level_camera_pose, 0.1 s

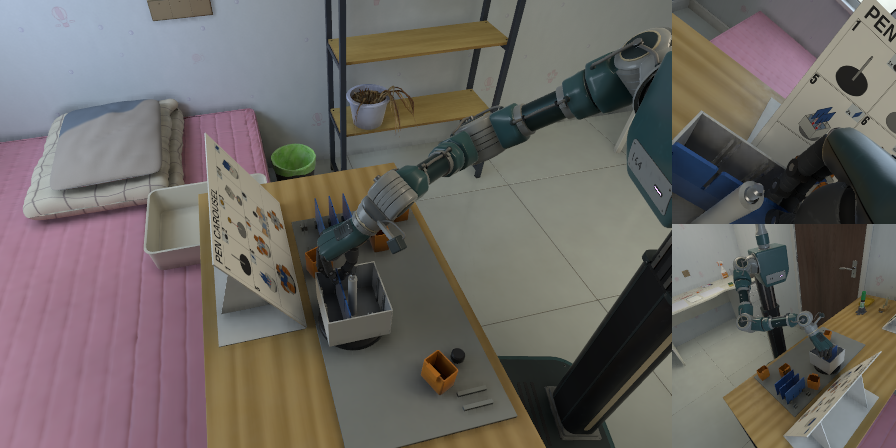R -13 764 608, -4 100 -1, -98 -4 -20, 0, tips 15 37 124, 24 50 125, 6 51 125, -10 42 56, -22 42 51. Base. Camera 884, -1 71 71, 100 2 0
R497691402496600499402496480000t500500500i500500500m500500500r500500500l500500500 B500500500

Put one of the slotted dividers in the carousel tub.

Rt500499500i500502500m500502500
